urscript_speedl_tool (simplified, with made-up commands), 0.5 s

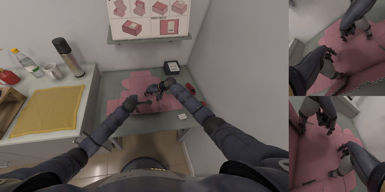R 50 656 470, -1 100 1, -88 -1 48, 57, tips 16 -4 124, 14 93 125, 6 44 71, -10 40 63, -21 40 58. L -51 647 392, 10 99 5, 11 4 -99, 50, tips 16 -4 125, 15 -93 125, 6 -44 74, -10 -40 66, -21 -39 59. Base. Head -3 54. Camera 671, 0 81 59, 100 0 0

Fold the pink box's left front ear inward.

right: speedl(in_tool([0.000, 0.000, 0.000, 0.00, 0.00, 0.00]), a=5)
right: rq_move(142)
right: set_thumb([0.000, 0.000, 0.000])
right: set_index([0.000, 0.000, 0.000])
right: set_middle([0.000, 0.000, -0.002])
right: set_ring([0.000, 0.000, 0.000])
right: set_little([0.000, 0.000, -0.003])
left: speedl(in_tool([-0.001, -0.031, -0.006, -0.01, -0.01, 0.13]), a=5)
left: rq_move(125)
left: set_thumb([-0.004, -0.010, 0.000])
left: set_index([0.000, 0.014, 0.000])
left: set_middle([0.000, 0.000, -0.002])
left: set_ring([0.000, 0.000, 0.000])
left: set_little([0.000, 0.000, 0.000])
set_base([0.000, 0.000, 0.000])
set_head([0.00, 0.00])
